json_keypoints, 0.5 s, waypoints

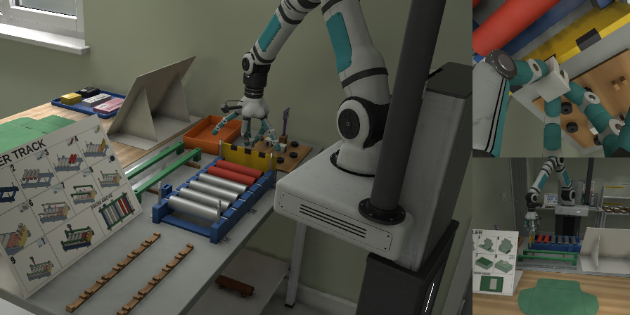R 510 -215 129, 0 0 -100, 18 -98 0, 25, tips 0 -19 146, 109 -35 131, 11 18 146, -11 18 146, -109 -36 131. Base. Camera -289 1046 756, 51 -75 -42, -81 -58 7
{"arm": {"points": [509.8, -214.6, 249.3, 506.0, -192.9, 129.2, 513.8, -237.1, 129.3], "thumb": [0.0, -19.5, 145.7], "index": [109.3, -35.3, 130.8], "middle": [10.7, 17.9, 145.7], "ring": [-10.8, 17.9, 145.5], "little": [-109.1, -35.6, 130.9]}, "base": [0.0, 0.0, 0.000]}

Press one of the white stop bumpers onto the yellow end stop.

{"arm": {"points": [509.2, -213.5, 237.9, 507.2, -198.0, 118.0, 512.3, -227.7, 117.9], "thumb": [0.0, 10.0, 124.6], "index": [111.5, -36.0, 128.8], "middle": [-2.3, -6.0, 128.8], "ring": [2.1, -5.1, 129.5], "little": [-111.4, -36.4, 128.7]}}
